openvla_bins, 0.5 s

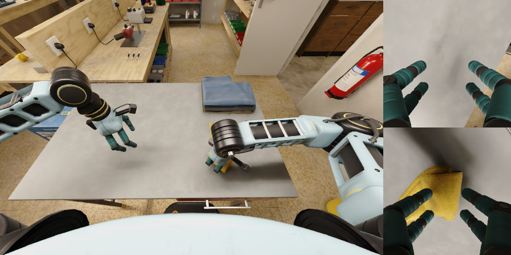R 112 121 497, 13 44 89, -67 70 -25, 40, tips 19 -28 131, 19 28 131, -19 28 131, -19 -29 131. L -229 37 457, 14 57 81, 34 74 -58, 58, tips 19 37 131, 19 -37 131, -19 -37 131, -19 38 131. Base. Head 0 55. Camera 662, 0 -57 -82

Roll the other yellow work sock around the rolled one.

124 144 146 140 140 124 91 128 128 128 128 128 128 128 128 128 128 128 128 128 128 128 128 128 128 133 128 128 128 128 128 128 128 128 128 128 128 128 128 128 128 128 128
